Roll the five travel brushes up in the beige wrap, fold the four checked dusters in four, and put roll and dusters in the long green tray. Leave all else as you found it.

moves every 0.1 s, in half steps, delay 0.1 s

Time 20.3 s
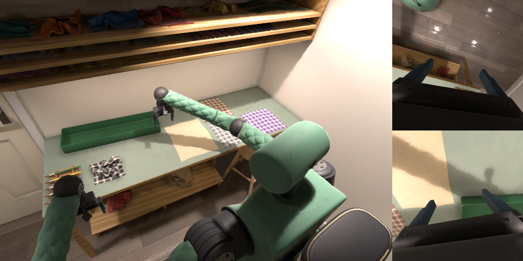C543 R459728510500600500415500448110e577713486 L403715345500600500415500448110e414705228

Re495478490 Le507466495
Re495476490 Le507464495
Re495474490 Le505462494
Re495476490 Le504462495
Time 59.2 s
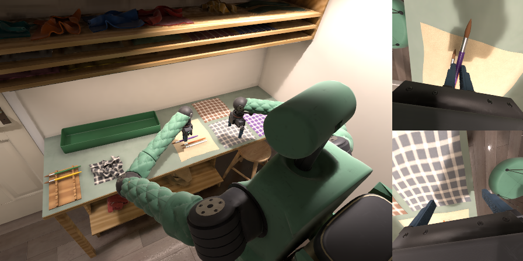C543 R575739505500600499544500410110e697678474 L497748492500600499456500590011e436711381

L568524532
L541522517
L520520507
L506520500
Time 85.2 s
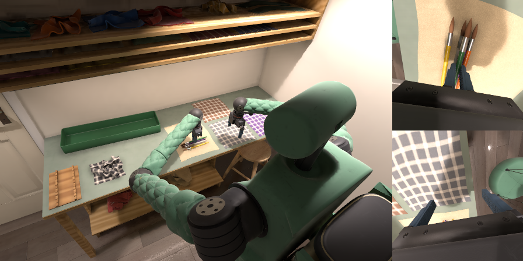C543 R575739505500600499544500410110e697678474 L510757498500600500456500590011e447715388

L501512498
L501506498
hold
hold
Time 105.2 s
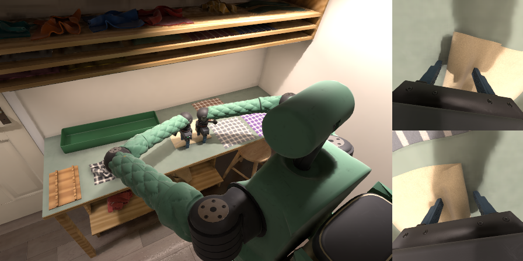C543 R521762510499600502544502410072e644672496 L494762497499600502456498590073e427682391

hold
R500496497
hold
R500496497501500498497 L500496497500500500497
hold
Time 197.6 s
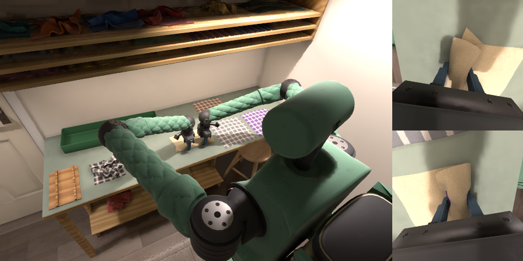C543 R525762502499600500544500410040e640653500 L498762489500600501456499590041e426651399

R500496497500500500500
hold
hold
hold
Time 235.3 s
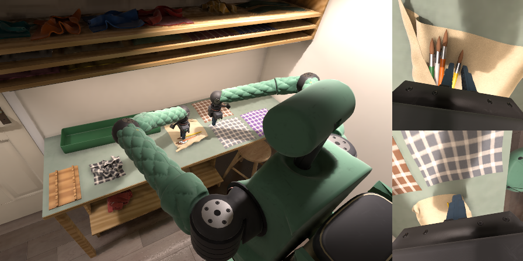C543 R541739521500600500544500410000e659641497 L490762511500600499456500590019e436655408

L500468497
L500462497
L501468496500500500495e509494508
L505480494e509498505
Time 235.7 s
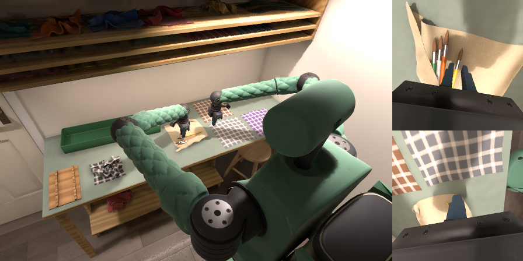C543 R541739521500600500544500410000e659641497 L490757511500600500456500590019e435653407

L509490489501500498490e511504509
L516498482e509512508
L521496479500500500492
L524498475
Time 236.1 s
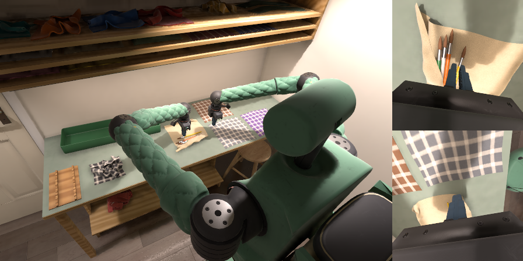C543 R541739521500600500544500410000e659641497 L492754509500600500456500590008e434650407

L522496477
L518502479
L512506486
L508512491
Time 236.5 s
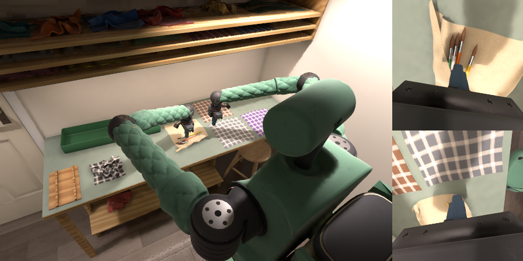C543 R541739521500600500544500410000e659641497 L497755505500600500456500590000e433650406

L508514491
R501498498 L509508489
L515500486
R507498501 L520498483
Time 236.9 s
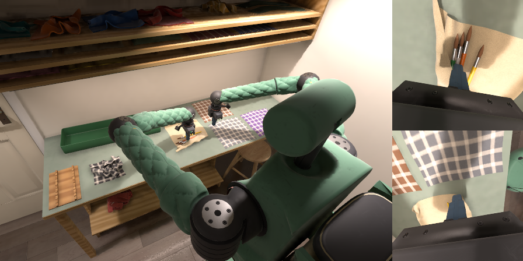C543 R542739521500600500544500410000e659641497 L499758503500600500456500590000e434652406

R510500503 L524496481e515506513
R510502506 L528496482
R513502506 L530496484
R515502505 L530498484
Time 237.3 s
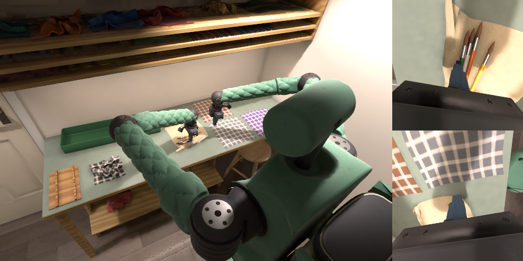C543 R543739522500600500544500410000e660641497 L503758500500600500456500590000e434650407

R513500503 L530496489
R515500505 L532498493
R516500503 L534500495
R516500503 L536500494
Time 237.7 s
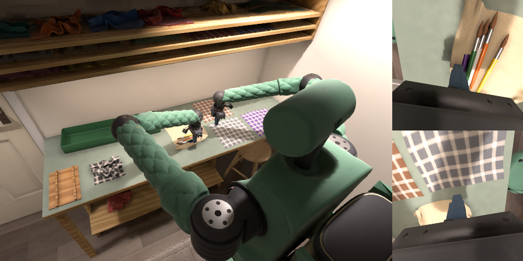C543 R547741524500600500544500410000e663642496 L511758498500600500456500590000e436651408

R513502503 L535500496e530508523
R511502502e492504503 L537500497e530512520
R511502502 L538500498e531516522
R509500502 L534502497e530516520
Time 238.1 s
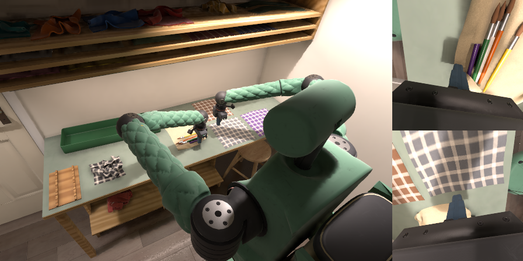C543 R550742525500600500544500410000e665642495 L519759497500600500456500590000e441651412

R507502501 L528500498e527516518
R503498500 L515498497e519516511
L504498498e512518505
hold
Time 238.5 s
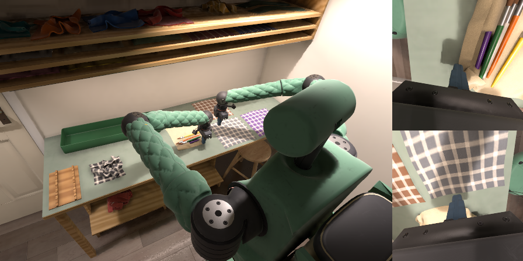C543 R551742526500600500544500410000e666642495 L525759497500600500456500590000e444652414

hold
R494498498496500507500 L496486499
R490500497491500516500 L492476501
R485502495492500519500 L486474501
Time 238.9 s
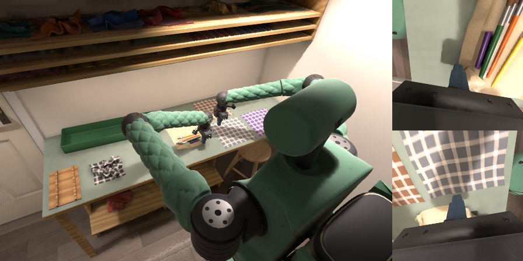C543 R551743526498600499544500410000e667642495 L525759497500600500456500590000e444652414

R480502493492500519500 L482476503
R472506492489500522500 L464484511
R467510493488500526500 L446494520
R464518490487500528500 L433500529e498512499
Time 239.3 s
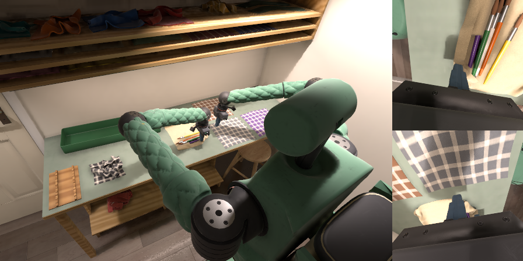C543 R546744525482598491544500410000e670647494 L520754499500600500456500590000e441650412

R461520490487500528500e486542501 L427500533
R470516492488500524500 L451500521
R478508495492500519500 L478504507
R488508495493500515500 L493510499
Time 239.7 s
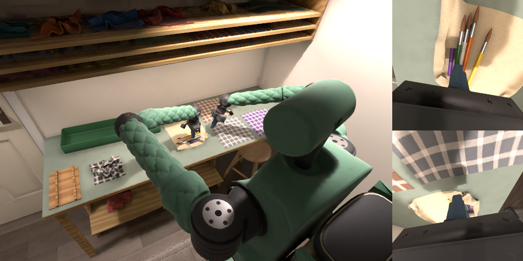C543 R539749524464591482544499410000e671654493 L507755506501600499456501590000e439650410

R491506498495500512500 L497512497
R491506498495500512500 L497514497
R491502498497502510500 L497512500
R494498498498502506500 L498506499
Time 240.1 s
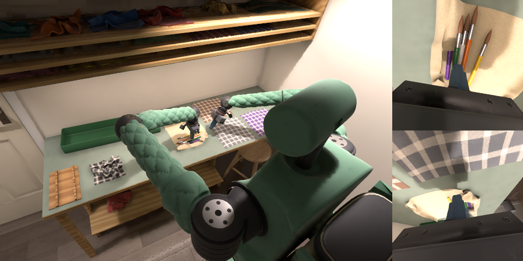C543 R537751524455586477545500410000e672658492 L506758506500600500456501590000e439652410

hold
hold
hold
L495498506
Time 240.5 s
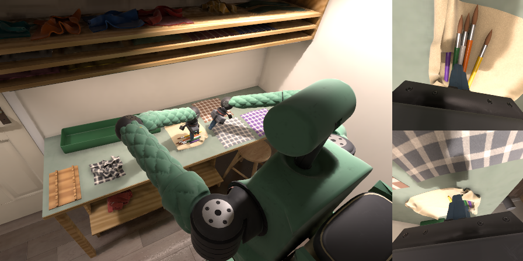C543 R536751524453585477544500410000e672659491 L506759506500600500456500590000e439653410

R500498497 L491498513
L490498518
L489496519
L491496516
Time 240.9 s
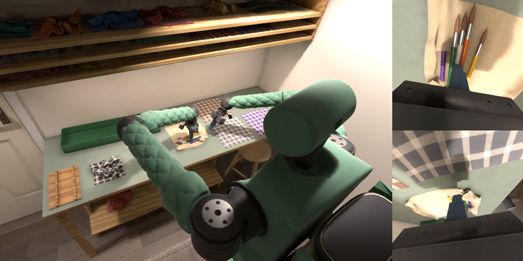C543 R536751524453585477544500410000e672659491 L504760509500600500456501590000e440654411

L492494512
L497488503
L500480497
L504476495e512496510
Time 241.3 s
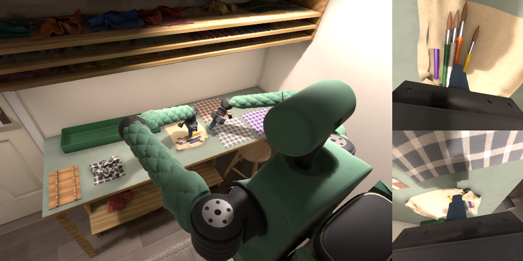C543 R536751524453585477544500410000e672659491 L503759512500600500456501590000e441654412

L508476494502500501514
L515480489500496500508
L521486484500494500511
R500496497 L531492479500492500500
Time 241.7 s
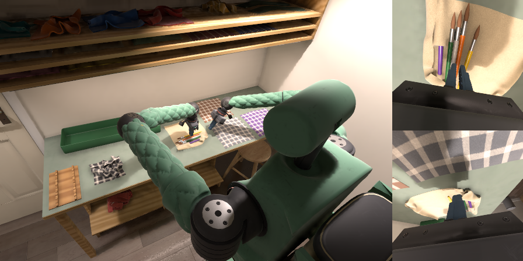C543 R536751524453585477544500410000e672660491 L505755511500600500455500589014e441651412

L538492474500492500507
L538492474500492500500
L531492479500494500500e518506513
L518494489500496500500e516506511
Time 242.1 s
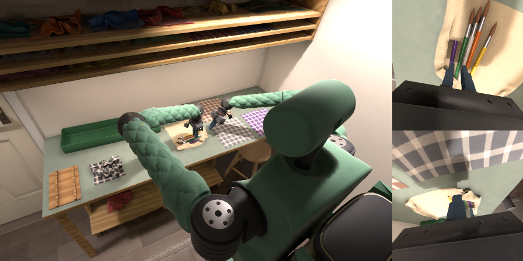C543 R536751524453585477544500410000e672660491 L512754507500600500450500586017e441650412

L504496495
hold
hold
R488508495 L500506494
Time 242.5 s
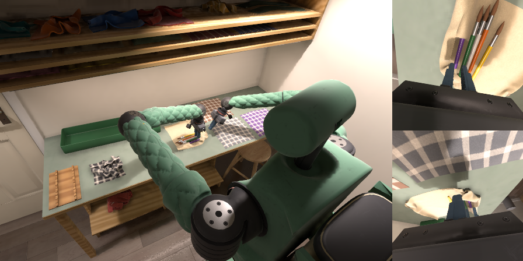C543 R536751524453585477544500410000e672660491 L514753505500600500448500586017e442649413

R480518496 L501514493500502500500
R475524495e457520510 L501518493
R477522496e461518509 L501516493500502500500
R484518494e468520507 L500514494
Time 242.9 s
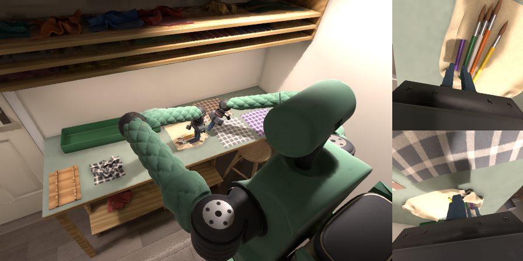C543 R532755524453585477544500410000e668661492 L514756505500600500449500586017e442651413

R492516493500500500500e475520505 L501512496
R494510495 L501508498
R494508495 L500508497
R494508495 L500508497
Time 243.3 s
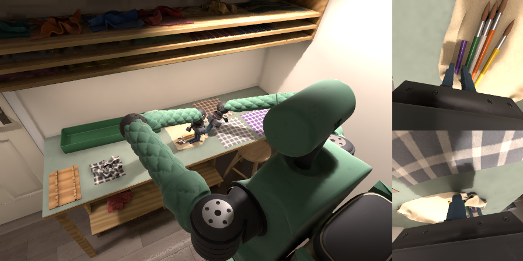C543 R530759523453585476544500410000e665663493 L515760505500600499449500586017e443653413

R494506495 L500508497
L500504497
hold
hold
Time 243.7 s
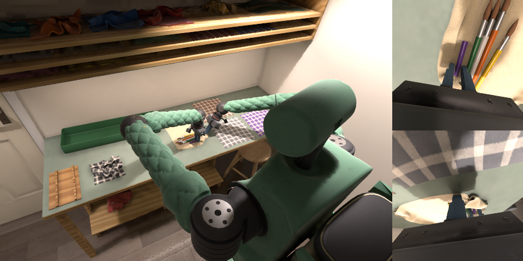C543 R529761523452585477544500410000e664664493 L515762504500600499449500586017e443654413

L500496497501500498492
hold
hold
hold
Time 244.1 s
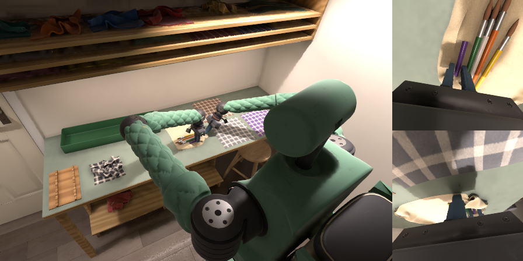C543 R529761523452585477544500410000e664664493 L515762504500600500449500586012e442655412

hold
hold
L494498495
L489498491
L485496490
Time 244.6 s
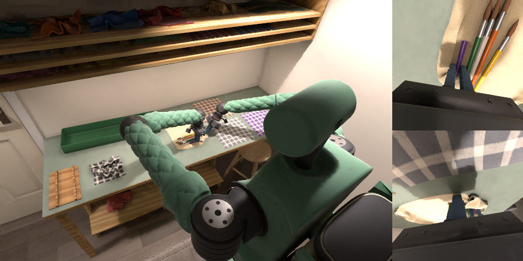C543 R529761523452585477544500410000e664664493 L514762504500600500450500586011e442655412

L484496489
L484496489
L482498487
L482498487e500504500
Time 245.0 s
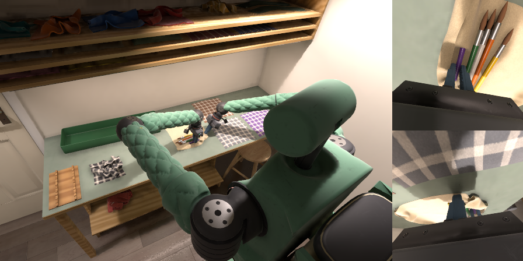C543 R529761523453585477544500410000e664664493 L511762502500600500450500586011e439654410

L480496486
L480496486
L479498487
L482496487
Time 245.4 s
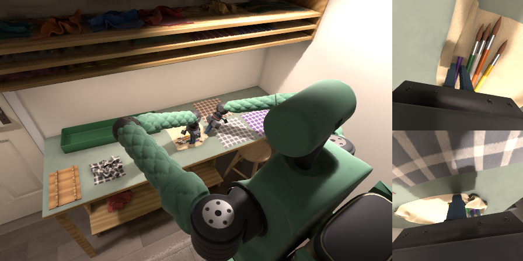C543 R529761523452585477544500410000e664664493 L507762500500600500450500586011e436653408

L482496487
L484496489
L485496490
L488496490
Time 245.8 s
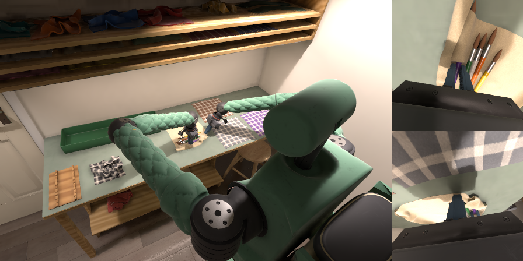C543 R529761523453585477544500410000e664664493 L503762498500600500449500586011e433653405

L489498491
hold
hold
hold
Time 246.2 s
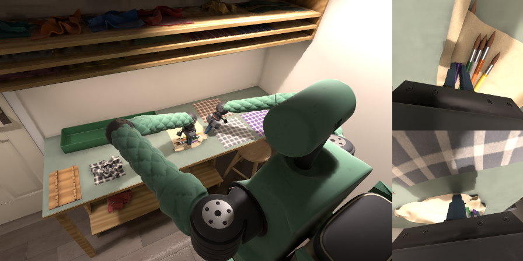C543 R529761523452585476544500410000e664664493 L501762497500600500450500586011e431653404

hold
L498496496499500502504
hold
hold
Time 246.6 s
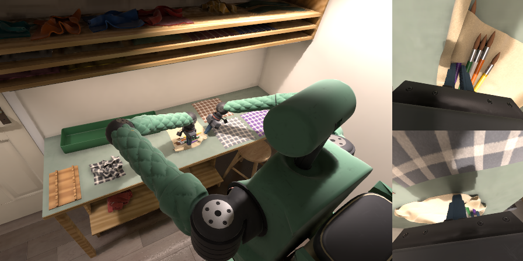C543 R529761523452585476544500410000e664664493 L501762496500600500450500586011e431653404

hold
L498494499
L497486497
L498474496
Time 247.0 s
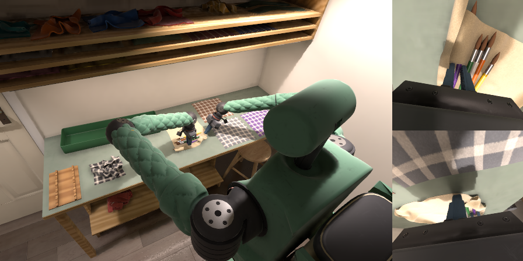C543 R529761523452585476544500410000e664664493 L501761496500600499450500586015e431653404

L498466496e503488503
L495466496501500498503e500488500
L489476491501500498503
L474486481
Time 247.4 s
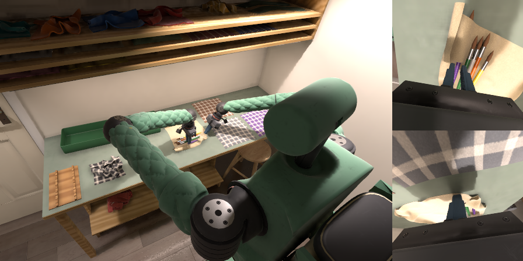C543 R529761523452585476544500410000e664664493 L500755496500600500450500586015e430648403

L451488471
L433490461e462498462
L426494455e460498458
L427498456e463502457
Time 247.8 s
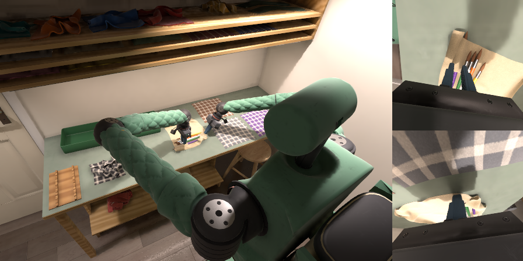C543 R529761523452585476544500410000e664664493 L490753491500600500450500586018e422646396

L434508460499500502503e472510465
L452512467e481514476
L477504483
hold
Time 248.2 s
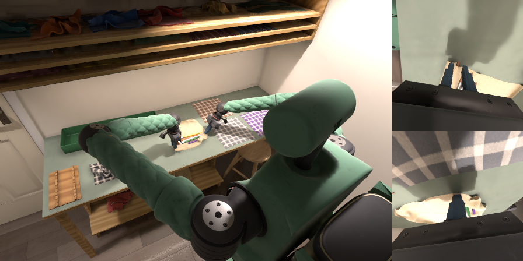C543 R529761523452585477544500410000e664665493 L476755483500600500450500586021e414645386

hold
hold
hold
hold
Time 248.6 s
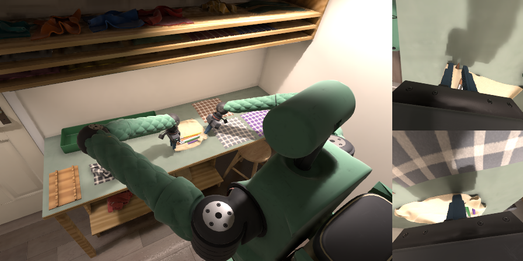C543 R529761523452585476544500410000e664665493 L476755482500600500450500586021e413645386

L494502495500502500497
L488508495
L488512495501502498500
L491512495
